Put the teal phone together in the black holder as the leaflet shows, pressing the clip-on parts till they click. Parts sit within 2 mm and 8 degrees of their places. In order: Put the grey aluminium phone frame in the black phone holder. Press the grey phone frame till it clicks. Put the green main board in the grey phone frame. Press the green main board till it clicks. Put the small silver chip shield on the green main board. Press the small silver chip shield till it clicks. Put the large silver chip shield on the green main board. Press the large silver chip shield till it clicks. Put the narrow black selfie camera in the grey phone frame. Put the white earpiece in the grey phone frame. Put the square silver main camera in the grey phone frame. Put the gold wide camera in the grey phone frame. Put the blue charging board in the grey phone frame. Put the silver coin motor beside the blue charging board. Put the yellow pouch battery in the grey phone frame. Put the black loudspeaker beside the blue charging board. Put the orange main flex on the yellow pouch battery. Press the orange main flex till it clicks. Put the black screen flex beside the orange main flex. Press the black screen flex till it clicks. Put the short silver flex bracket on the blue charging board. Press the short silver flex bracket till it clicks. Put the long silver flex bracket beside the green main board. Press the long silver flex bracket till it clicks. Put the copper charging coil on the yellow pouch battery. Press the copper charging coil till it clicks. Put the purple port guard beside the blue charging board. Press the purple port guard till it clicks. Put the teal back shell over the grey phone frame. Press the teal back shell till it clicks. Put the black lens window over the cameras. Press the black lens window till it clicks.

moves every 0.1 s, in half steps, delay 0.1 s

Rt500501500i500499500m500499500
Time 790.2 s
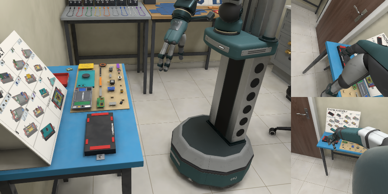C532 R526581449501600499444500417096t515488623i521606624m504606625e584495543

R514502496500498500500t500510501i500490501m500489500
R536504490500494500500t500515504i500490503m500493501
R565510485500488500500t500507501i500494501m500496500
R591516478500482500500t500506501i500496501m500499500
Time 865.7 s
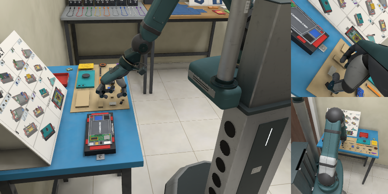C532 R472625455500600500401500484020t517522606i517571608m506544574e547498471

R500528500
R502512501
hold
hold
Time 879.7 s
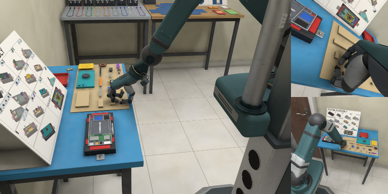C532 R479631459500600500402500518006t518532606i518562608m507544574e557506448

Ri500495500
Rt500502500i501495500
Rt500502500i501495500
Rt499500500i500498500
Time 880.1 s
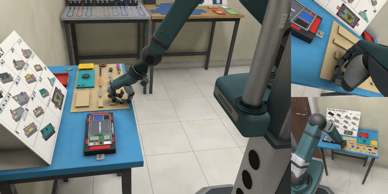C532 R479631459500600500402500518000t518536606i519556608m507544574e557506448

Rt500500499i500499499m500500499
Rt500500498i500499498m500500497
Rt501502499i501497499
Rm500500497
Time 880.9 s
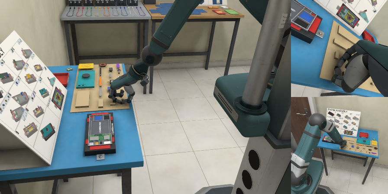C532 R479631459500600500402500518000t518535607i519554608m507544569e557506448

R500478500
R495460496
R468456475500494500500
R441466454500488500500
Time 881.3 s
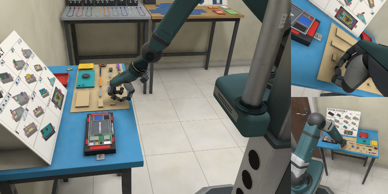C532 R479627459500600500402500518000t517535607i519554608m507544569e559504448

R434480448500488500500
R447488456500492500500
R471492472500494500500
R489496488
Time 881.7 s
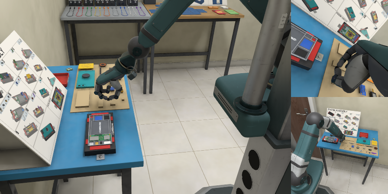C532 R467622450501600500401501510000t517535607i519554608m507544569e556506444

hold
hold
B499500501
B491500511
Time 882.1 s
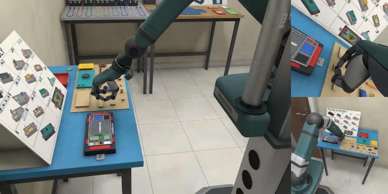C532 R465622448501600500400501509000t517535607i519554608m507544569e556506443

B476499528
R500500492 B460499542
B453498547
R502498501 B454499547
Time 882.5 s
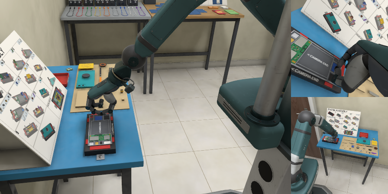C532 R466622421501600500400501499000t517535607i519554608m507544569e556506429

B464499537
B479500521
R499500504
R500502508
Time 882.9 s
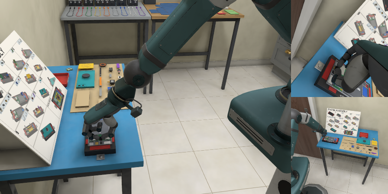C532 R470621394500600501400501490000t517535607i519554608m507544569e559506407

hold
hold
R501498498
hold
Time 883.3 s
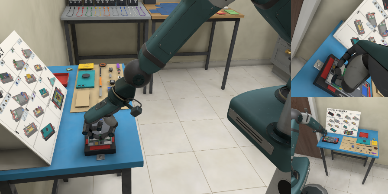C532 R470622395501600500400501490000t517535607i519554608m507544569e559506408

hold
R500502500
R499512502
R499520504500502500500
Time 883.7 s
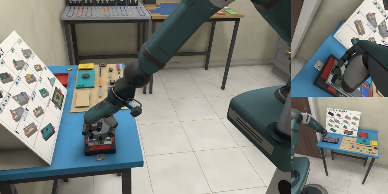C532 R469622395500600500401501490000t517535607i519554608m507544569e559506407

R499520504
R497512501499502502500
R499506502
hold
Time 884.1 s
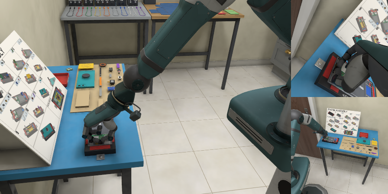C532 R469625396500600500400500491000t517535607i519554608m507544569e557508408

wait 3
R501500503
R501504503
R501506503
R500504500
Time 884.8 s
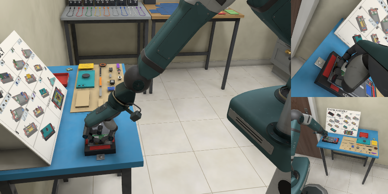C532 R469626396500600500400500491000t517535607i519554608m507544569e557508408

hold
hold
Rt501501499i500499499
Rt501500500i500499500
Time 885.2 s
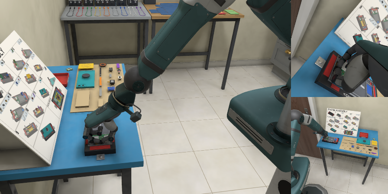C532 R469627396500600500400500491000t517535607i519554608m507544569e557509408

Rt500498500i500502500
Rt500495500i500505500
Rt499496500i499507500m500500501
Rt500499500m500500503
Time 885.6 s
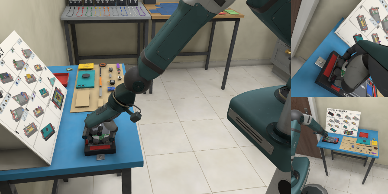C532 R469627396500600500400500491004t518532607i519558608m507544569e557509408

Rt500502500m500500504
Rm500500504
hold
hold
R500492500
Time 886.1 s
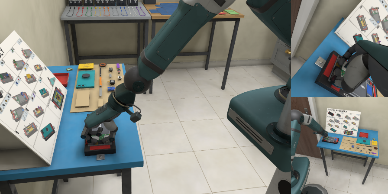C532 R469627396500600500400500491005t518533607i518562608m507544573e557509408

R502486501t500504500i501494500
R505488506
R508494509501502498500i501494500
Rt500502500i501494499
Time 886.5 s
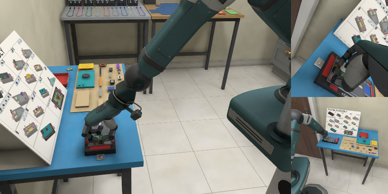C532 R470625397500600500400500491000t518535607i519557609m507544574e558508408

R501500503i500495499
R500504500t500502500
R500508500t500503500
R500508500t500504500
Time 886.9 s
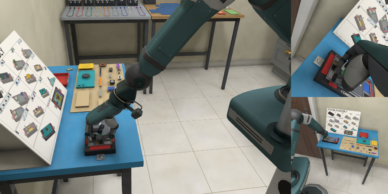C532 R470625397501600500400501492000t518538607i519552608m507544574e558507408

R500508500t500505500
Rt500502498i500497499
Rt501506495i502493496m499500498
Rt502511492i503488493m500500497
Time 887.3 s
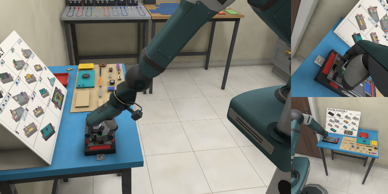C532 R470626397500600500400500492000t518540607i519552608m507544574e557508408

R503504497t502513492i502487492m500500497
R502502494500498500500t502513492m500500497
R501504496i502488492m500500497
R501504498t503514492m500500497
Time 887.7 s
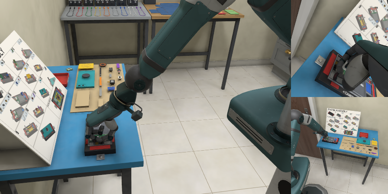C532 R470626397500600500400500492000t517541606i519550607m507544570e557508408

R501502498m500500497
R501496498m500500497
R500488500m500500497
R502480501m500500497
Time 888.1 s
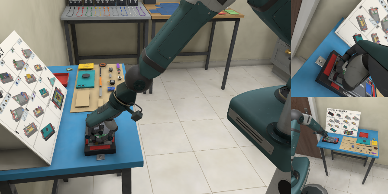C532 R470626396501600500400501491000t517541606i520550607m507544566e557508408

R502478501
R500486500m500501498
hold
hold
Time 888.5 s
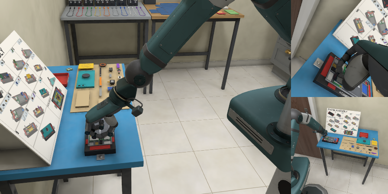C532 R470622396500600500400500491000t517541606i520550607m507544563e559506408

hold
Rt503510494i502491494m500501498
Rt502505497i501496497m500501497
Rt501500499i500500499
R500502506501500498500m500499502
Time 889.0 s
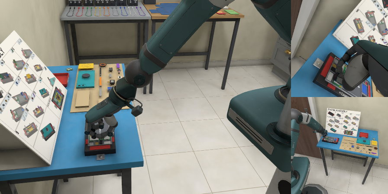C532 R470622396501600500400501491000t517541606i520550607m507546560e559506408

R497510516502500494500i500500499m500498505
R496514520502502492500m500498506
R498514520502502494500
R499510516501500496500i500499500m500500503
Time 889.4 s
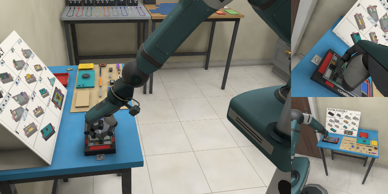C532 R470624399505600501400505492000t517540606i520552607m507544565e558507409

R500510508501500498500
R499508502
R501506498m500500501
hold
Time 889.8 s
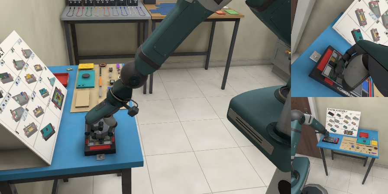C532 R470626401506600502400506492000t517540606i519552607m507544567e556509410

R501500496
R501500496
R501500496
R501500496
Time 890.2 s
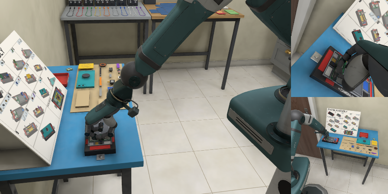C532 R470626400506600502400506492000t517540606i519552607m507544568e556509409

R501500496
hold
hold
hold
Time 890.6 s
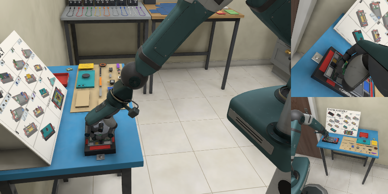C532 R470626400506600501400506492000t517540606i519552607m507544568e556509409

R499496502
R499488504
R500476506i500498499
R501478504
Rt501502499
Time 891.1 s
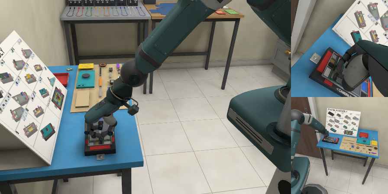C532 R470624400506600502400506492000t517540606i519552607m507544568e558507409

hold
hold
R499498504
R491498522497508501500t500499500i500501500m500500501
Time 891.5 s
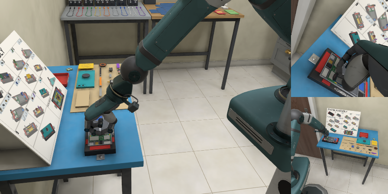C532 R470622400506600502400506492000t517540606i519551607m507544568e558507409

R481500547495518503500t500493501i499509501m500500502
R471500575491528503500t499488501i498516501m500501504
R462498597488536505500t500486501i498517501
R457498612487540507500i499511500m500500502
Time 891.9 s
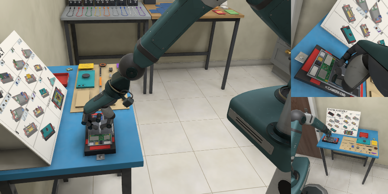C532 R466622409504600497400504504003t517534606i518560608m507544570e557508413

R453500624487542508500t500495500m500499503
R452500628486542510500i500500499
R452498628486542510500
R454498628486540510500
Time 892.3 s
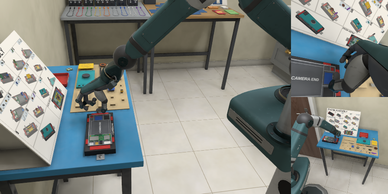C532 R456622433497599487406501533018t517524607i517570608m507544574e553514424

R454500628486540510500
R451500629486538512500
R454500628486538512500
R455500626488536513500
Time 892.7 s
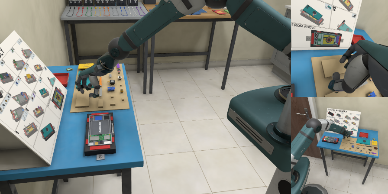C532 R446622459485597479419500559017t517524607i517569607m507544574e549523435

R456500620488534513500
R464500602490528512500
R474500578493520508500
R486498544496510505500
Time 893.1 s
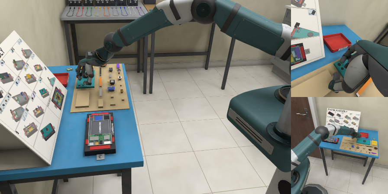C532 R436622483472593475436501577017t517524607i517569607m507544574e546536445

R495500515499504504500
hold
hold
B500500499
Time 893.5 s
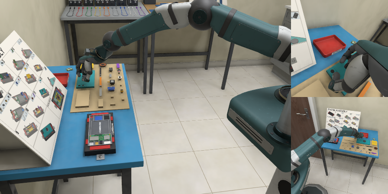C532 R434622488468591475440500580017t517524607i517569607m507544574e545540447

B500500494
B500500485
B500500474
B500500464
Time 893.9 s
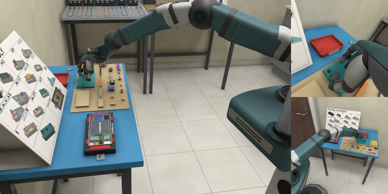C532 R436622492467591476441500581017t517524607i517569607m507544574e546540448

R501498503 B500500455
B500500446
R501500503500500500500 B500500438
B500500431
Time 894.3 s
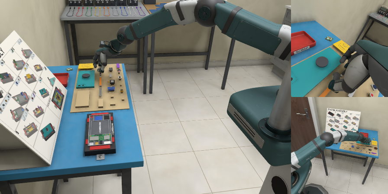C532 R449621515465591480452500588017t517524607i517569607m507544574e553540458

R502500501 B500500426
B501500422
B501500419
B501500418
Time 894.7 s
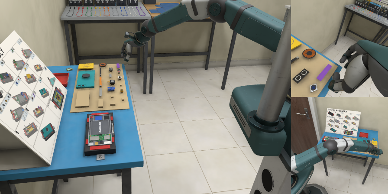C532 R478621550461592488472500596017t517524607i517569607m507544574e567540472

B500500418
B500500420
B500500423
B501500428
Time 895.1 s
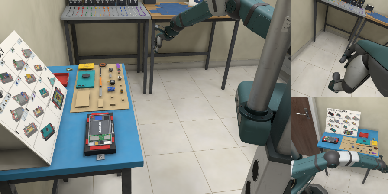C532 R519622580460592498495500600017t517524607i517569607m507544574e586540483

B501500434
B501500440
B500500448
B500500457
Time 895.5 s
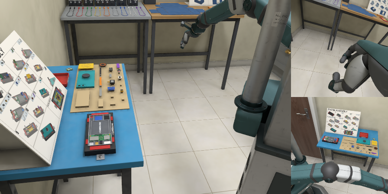C532 R557622598460591506515500599017t517524607i517569607m507544574e604540489

R498500499 B500500467
R498500499 B501500477
B501500488
R498498499 B497500499
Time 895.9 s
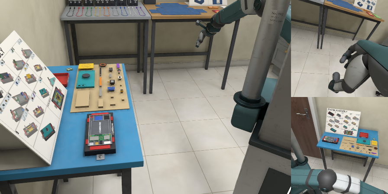C532 R578622604461591510526500597017t517524607i517569607m507544574e613540491

B488500511
B476500524
R497498497 B463499538
R497498497 B452498550
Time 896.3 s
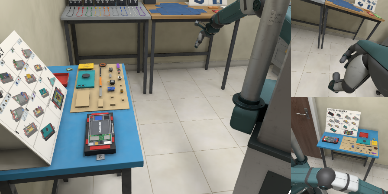C532 R572622599460591509524501597017t517524607i517569607m507544574e609540486

R497498497 B443497557
B438496561
R501498498 B435496563
B436496562
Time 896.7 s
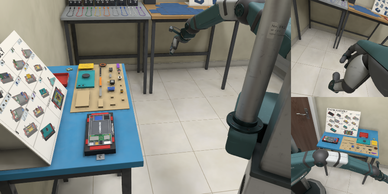C532 R530622568460591503509500600017t517524607i517569607m507544574e584541463

B439496558
R502500501500500500500 B444497553
B452497543
R504500501 B463498534
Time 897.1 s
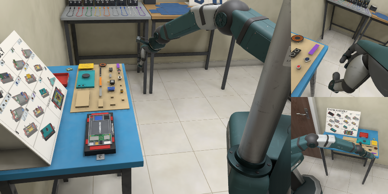C532 R490621527460591496491500600017t517524607i517569607m507544574e562540432

B477499521
R503502505 B489499508
R503502505
R501502503
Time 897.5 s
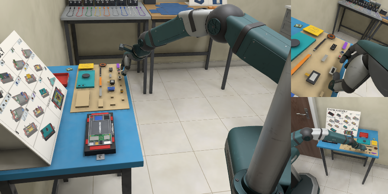C532 R476621507460591494484500599017t517524607i517569607m507544574e554540418

hold
hold
R495510503 B500500500
R487522507
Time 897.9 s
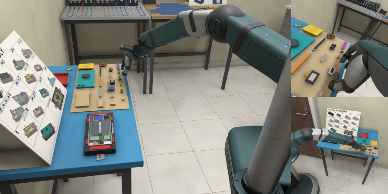C532 R476621508460591494484500599017t517524607i517569607m507544574e554540418

R486530506
R488530505
R493524502
R498516499
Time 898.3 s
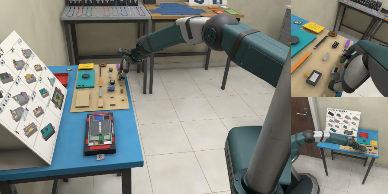C532 R474627509460591493484501599017t517524607i517569607m507544574e553547420

hold
hold
hold
Rt500505500i500495501
hold
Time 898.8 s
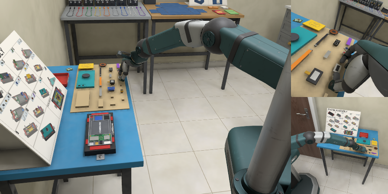C532 R473629509460591493484500599017t517524607i517569607m507544574e552549420

Ri501495500
Ri501494500
Rt501502500i501494500
Rt500498499i500499499
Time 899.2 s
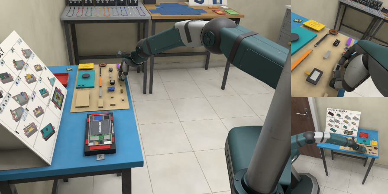C532 R473629509460591493484500599010t517529607i518563608m507544574e552549420

Rt500500498i500499498m500500498
Rm500500497
Rt500503499i500498499m500500497
Rt500503500m500500497
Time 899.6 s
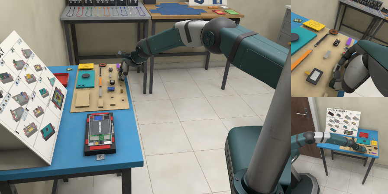C532 R473629509460591493484500599010t517527606i518562607m507544573e552549420

Rt500502500m500500497
hold
hold
R499480496500498500500
